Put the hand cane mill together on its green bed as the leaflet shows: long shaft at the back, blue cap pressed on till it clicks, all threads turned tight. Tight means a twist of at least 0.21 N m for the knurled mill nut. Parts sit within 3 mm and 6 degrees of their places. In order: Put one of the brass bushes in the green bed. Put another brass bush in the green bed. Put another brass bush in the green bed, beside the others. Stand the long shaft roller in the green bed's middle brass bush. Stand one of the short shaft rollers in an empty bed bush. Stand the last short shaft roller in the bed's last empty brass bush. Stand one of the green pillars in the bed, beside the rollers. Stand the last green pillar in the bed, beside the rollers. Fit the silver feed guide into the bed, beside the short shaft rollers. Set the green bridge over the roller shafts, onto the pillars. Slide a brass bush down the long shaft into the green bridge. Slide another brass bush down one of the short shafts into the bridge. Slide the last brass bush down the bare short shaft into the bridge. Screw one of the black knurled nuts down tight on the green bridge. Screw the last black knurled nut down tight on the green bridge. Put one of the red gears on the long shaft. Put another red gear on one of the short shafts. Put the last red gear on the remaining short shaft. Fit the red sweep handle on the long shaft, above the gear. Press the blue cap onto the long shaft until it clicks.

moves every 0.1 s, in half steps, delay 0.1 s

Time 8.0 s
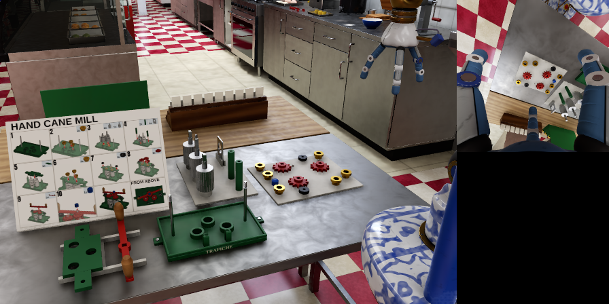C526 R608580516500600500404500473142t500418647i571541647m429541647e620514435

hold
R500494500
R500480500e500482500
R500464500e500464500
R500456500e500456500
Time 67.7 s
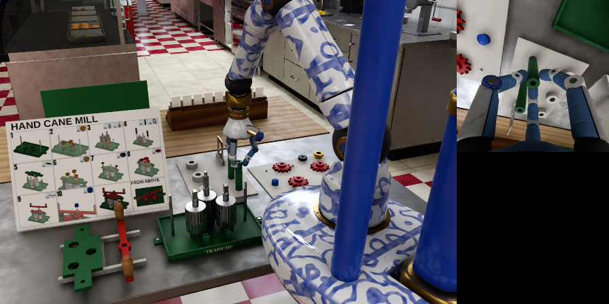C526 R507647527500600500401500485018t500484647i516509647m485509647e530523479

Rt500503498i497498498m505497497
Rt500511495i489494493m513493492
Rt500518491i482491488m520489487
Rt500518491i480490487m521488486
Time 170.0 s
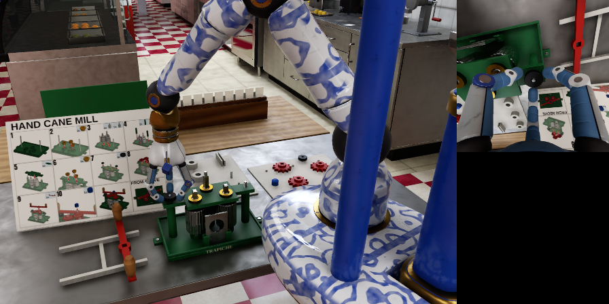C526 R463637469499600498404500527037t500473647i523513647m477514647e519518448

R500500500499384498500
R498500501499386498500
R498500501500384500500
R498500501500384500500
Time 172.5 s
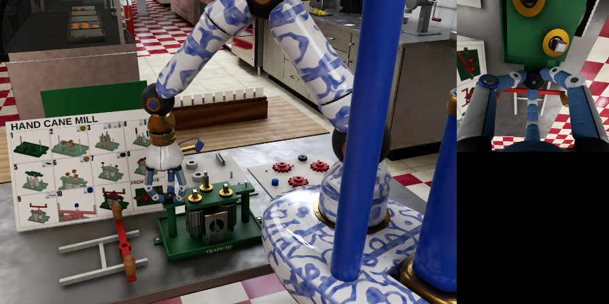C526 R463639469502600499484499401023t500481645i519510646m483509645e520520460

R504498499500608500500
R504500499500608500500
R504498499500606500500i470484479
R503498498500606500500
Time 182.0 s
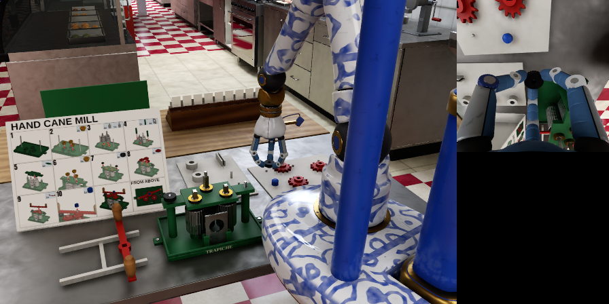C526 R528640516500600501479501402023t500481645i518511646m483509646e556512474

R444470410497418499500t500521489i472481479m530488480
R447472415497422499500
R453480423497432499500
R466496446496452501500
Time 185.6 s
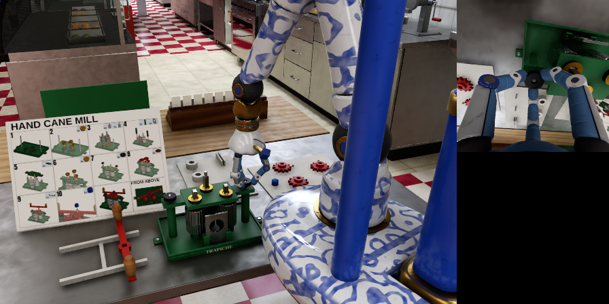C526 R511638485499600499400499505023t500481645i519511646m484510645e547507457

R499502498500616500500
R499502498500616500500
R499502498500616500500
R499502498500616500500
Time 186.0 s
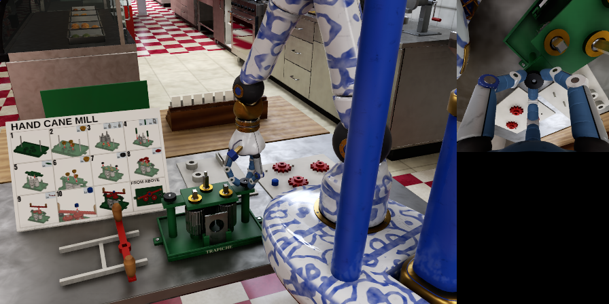C526 R511638485498600500451500587023t500481645i519511645m484510645e545507454

R497502499500616500500
R497502499501616502500t501520489i468484477m527487482
R497502499501616502500
R497502499500616500500
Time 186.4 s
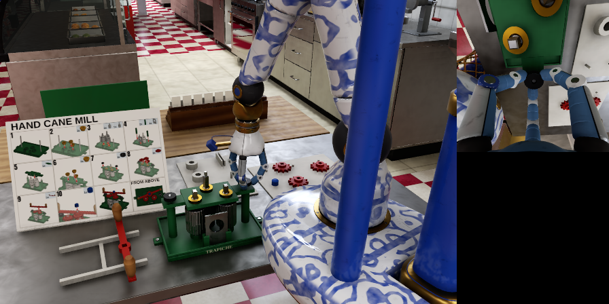C526 R511638484498600501526500597023t500481645i518511645m484509645e543507451

R496500501500616500500
R497500502500616500500e476504483
R497502502500614500500
R497502502500614500500
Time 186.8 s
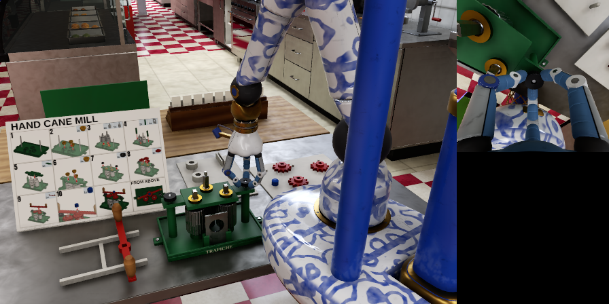C526 R510638484500600501595500530023t500481645i518512645m483509645e540508448

R498500501500616500500t501515493i476486485m523490488
R499500503500616500500t500505498i491495496m508496497
R499502503500608500500t500499500i500501500m499500500
R498502501501566497500t500499500i501501500m499500500
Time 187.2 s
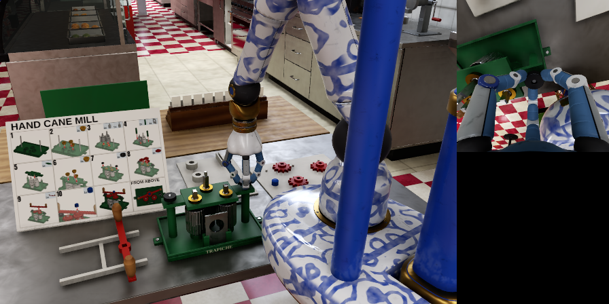C526 R510638485501600501584500446025t500481645i519512646m482510646e535509445

R498502501501522497500t500498500i501501500m499500500
Rt500498500i501501500m499500500
Rt500498500m498501500
R502498499500492500500m498500499
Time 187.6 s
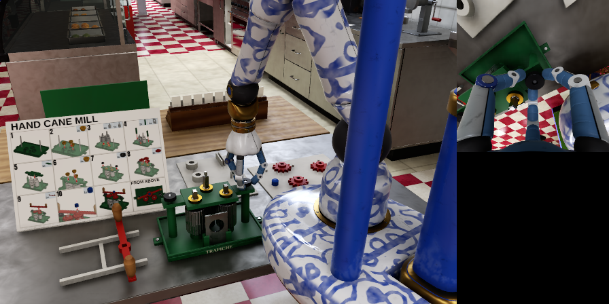C526 R510638485502600501572499430030t500478645i521513646m480511646e533510443

R502496499500450500500m499500499
R502492499500406500500t500499500m499501500
R502490499500388500500t500497501i501500500m498502501
R501492497500384500500
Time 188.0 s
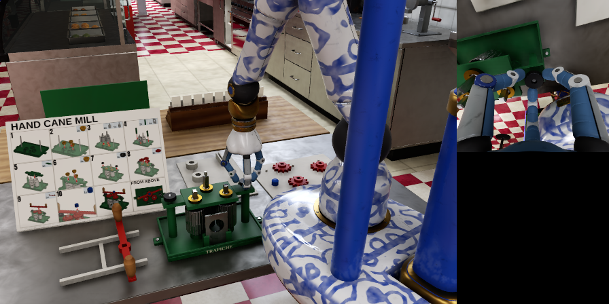C526 R510637485501600501596499472032t500477645i521514646m479512646e536509444

R502496499500384500500
R502496499498384501500t500498500i501500500
R504498499498384501500
R504500499500386500500t500499500m499500500
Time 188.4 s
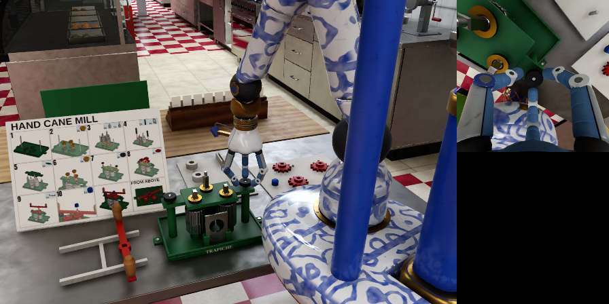C526 R510636484499600502582500557036t500474646i522514646m478513646e541507447

R503500501500386500500i501500500
R501500502500384500500
R501500502500384500500
R501500502500384500500
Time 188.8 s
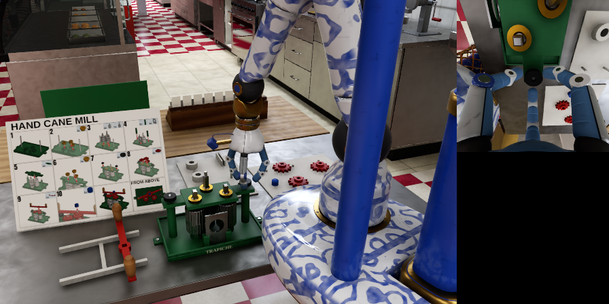C526 R511636484498600501507499600037t500473646i523514646m477513646e544506450

R501498502500386500500
R502498503500386500500
R499500503499384498500
R499500503499384498500
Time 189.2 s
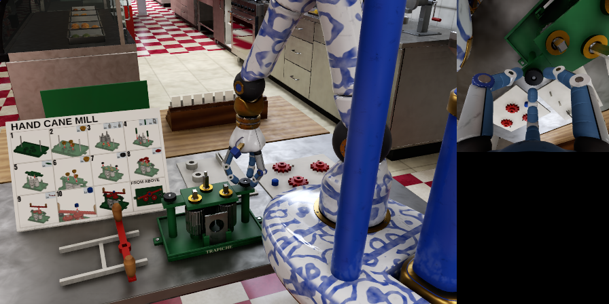C526 R511636485498600500436499577037t500473646i523514646m477513646e546506453

R499500503500384500500
R498500501500384500500
R498500501500384500500
R498500501500384500500
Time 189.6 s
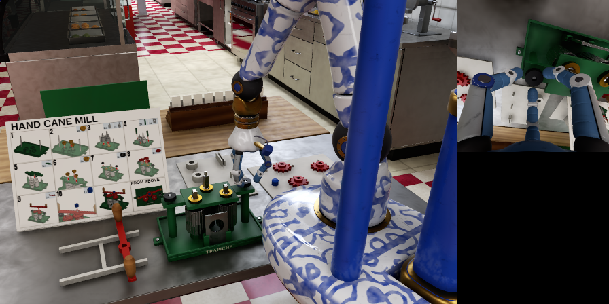C526 R511636485499600498400499498037t500473646i523514646m477513646e547507455

R498500501500386500500
R498502501500386500500
R497504499500384500500
R497506499500384500500t500502500i499499500m502499500e500504507
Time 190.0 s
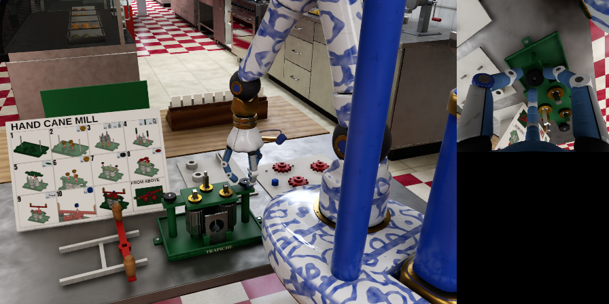C526 R510636485501600498448499415037t500473646i523514646m477513646e548507458

R499506498500384500500t500504500i497498500m504498500
R499506498500394500500
R500502500500438500500t500504500i497498500m504498500
R500500500500492500500t500504500i497498500m504498500
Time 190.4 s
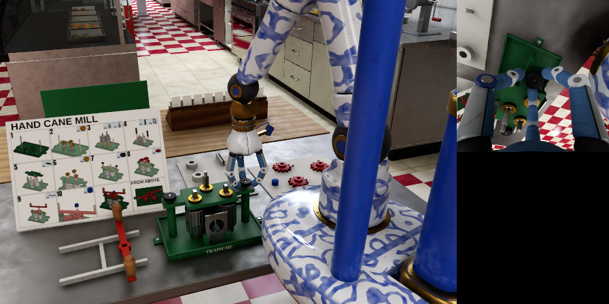C526 R510638485502600499520499402031t500477646i521512646m480512646e548508460

R500500500501548502500t500502499i496498498m504498498
R501500502501588502500t500508496i487492493m513493493
R501500502500608500500t500516491i476487486m523487485
R501500502500614500500t500521489i471485481m528483481
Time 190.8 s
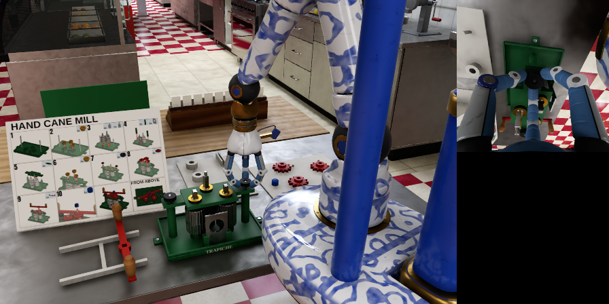C526 R510638485501600499493499400026t500480645i520510646m482511646e548508460

R503498501500616500500t500520489i470485481
R503498501500616500500m525485482
R503498501500616500500
R503498501500616500500i470486481
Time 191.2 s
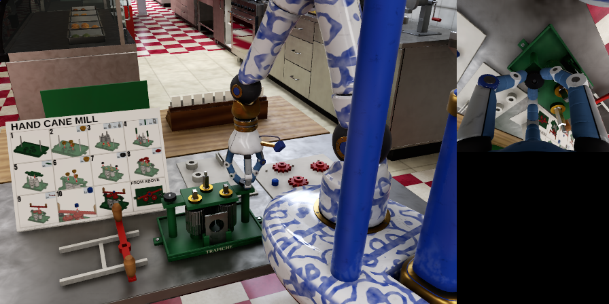C526 R511638485500600498412499452023t500482644i520510645m484509645e546508458

R502498499500616500500
R502498499500616500500
R502498499500616500500
R499498498500616500500
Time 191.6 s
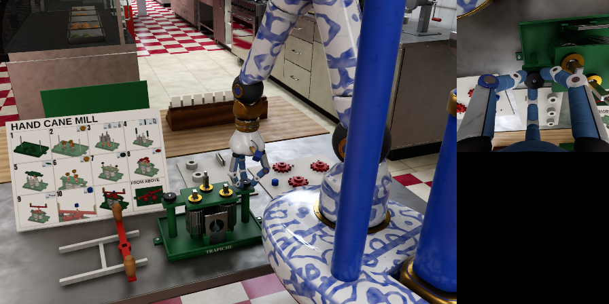C526 R511638485499600499407500538023t500482644i520510645m484509645e545508455

R499498498501616502500
R499498498501616502500
R499498498500616500500e488500482
R497498499500616500500
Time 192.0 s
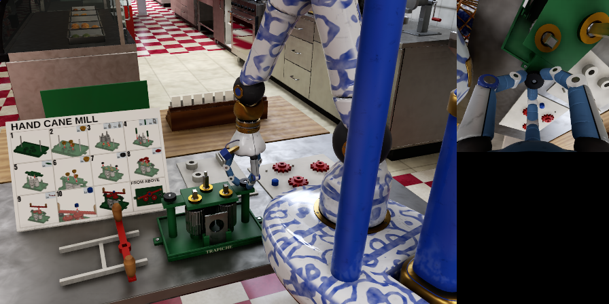C526 R511638484498600500472499596023t500482644i519510645m483509645e544507452

R497498499500614500500
R498498501500614500500
R498498501500616500500
R498498501500616500500m527487482
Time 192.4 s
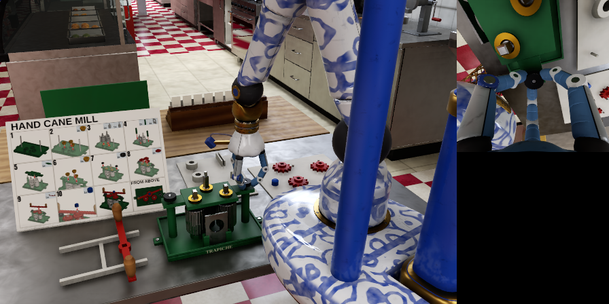C526 R511638484499600501556500583023t500482645i519510645m483508645e540508449

R497498502500616500500
R497498502500616500500
R498498504502616499500
R499498503502616499500t500515493i477488487m521490488e473508475
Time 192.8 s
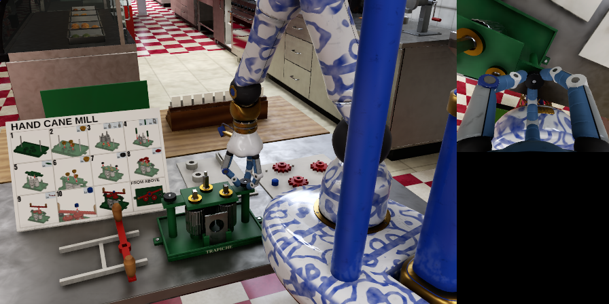C526 R510638484500600501600500508023t500482644i519510645m483509645e537509446

R499498503500616500500t500505498i492496497m508496497
R499498503500608500500t500499500i501500500m499500500
R499498503500566500500t500499500i501501500m499500500
Rt500498499m499500499
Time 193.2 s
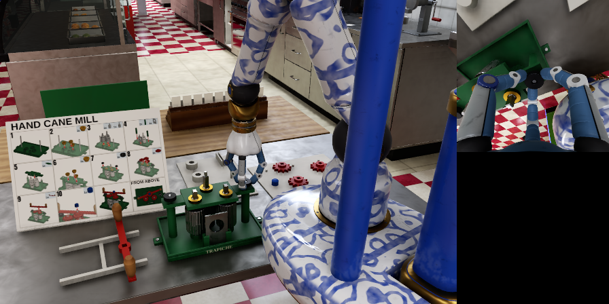C526 R510638485501600500574499433027t500480645i521511646m481510646e531510441

Ri501501499m499500499
Rt500498500
R502500499500492500500
R502498499500450500500
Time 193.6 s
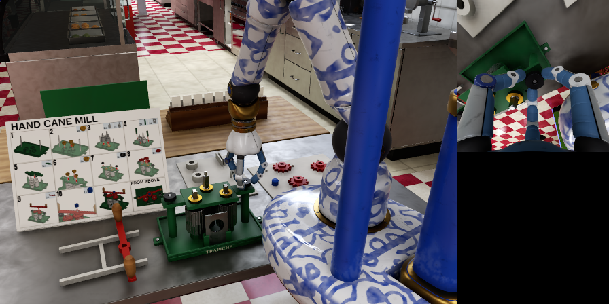C526 R510638485501600500572499431030t500478644i522512645m480510645e531511440

R502494499500406500500i499500500
R502492499500388500500
R502492499500386500500
R502494499500384500500
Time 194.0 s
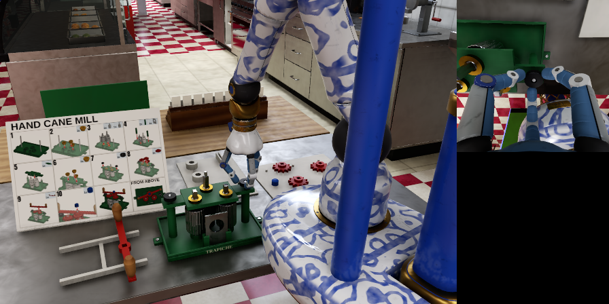C526 R510637485501600501600499494030t500478645i522512645m479510645e535509443

R502496499500384500500t500498501i501500501m499501501
R502498499500386500500
R502500499500386500500m499502501
R503500501500384500500t500498501i500501501m498502501
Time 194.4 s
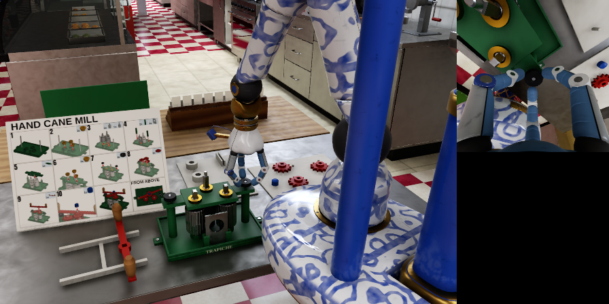C526 R510636484499600502568499573033t500476645i522512646m479511646e540507447

R503500501500384500500t500498501i501501501
R503500501500384500500t500498500i501501500
R502500503500384500500t500498500m499501500
R502498503500384500500
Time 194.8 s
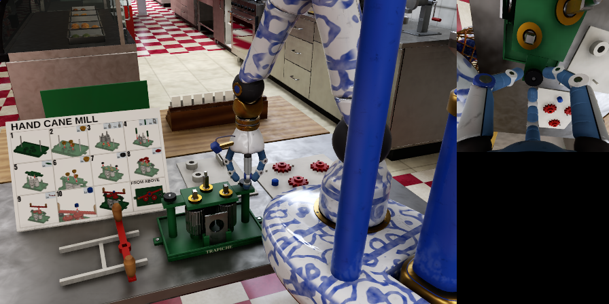C526 R511636484498600501496499600036t500474646i523513647m477513647e543507450

R501498502499386498500
R499500503499386498500
R499500503500384500500
R499500503500384500500
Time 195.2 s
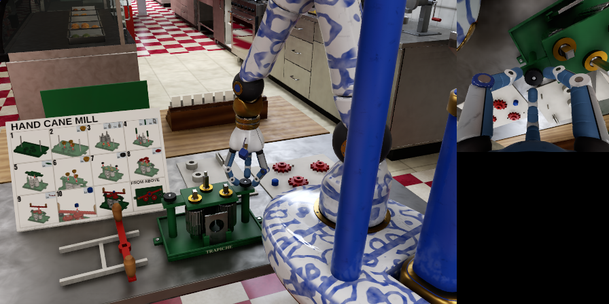C526 R511636485499600499414499551038t500473646i523513646m477513647e545507452

R498500501500384500500
R498500501499384498500
R498500501499384498500
R498500501500386500500
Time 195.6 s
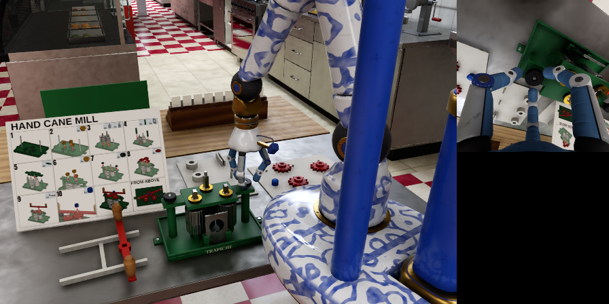C526 R511636485500600498406500465038t500473646i523513646m477513647e546507455

R497502499500386500500
R497504499500384500500e499502506
R497504499500384500500t500502500i498499500m502499500
R499506498500384500500t500504500i496498500m504498500
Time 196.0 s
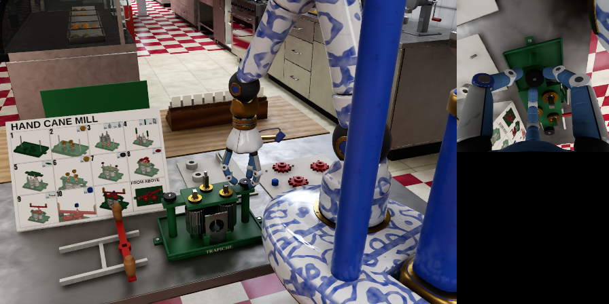C526 R510637485501600499468499405038t500473646i523513646m477513647e547508457

R500506500500394500500
R500504500500438500500t500504500i496498500m504497500
R500500500500492500500t500504500i501500500m504498500
R500500500500548500500t500504499i493495497m507496497
